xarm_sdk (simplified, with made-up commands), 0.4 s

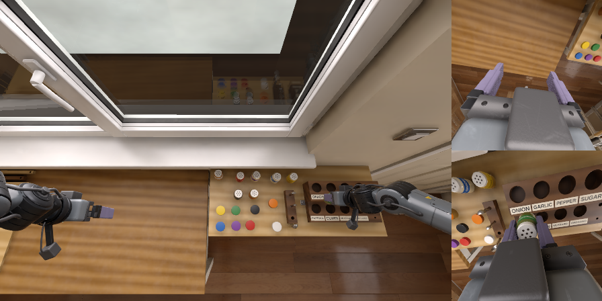R 332 -436 164, 17 0 -99, 1 -100 0, 40. L 254 388 386, 0 0 -100, 0 -100 0, 94. Base. Head 0 69. Camera 216 0 987, 36 0 -93, 0 -100 0
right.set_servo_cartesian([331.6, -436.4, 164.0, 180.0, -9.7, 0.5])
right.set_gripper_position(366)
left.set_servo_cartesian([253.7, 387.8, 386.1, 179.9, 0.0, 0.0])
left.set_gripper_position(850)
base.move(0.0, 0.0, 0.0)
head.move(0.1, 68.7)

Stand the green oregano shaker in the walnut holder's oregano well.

right.set_servo_cartesian([311.9, -549.1, 162.8, 180.0, -9.7, 0.4])
right.set_gripper_position(262)
left.set_servo_cartesian([253.7, 387.8, 386.2, 180.0, 0.0, 0.0])
base.move(0.0, -0.2, 0.0)
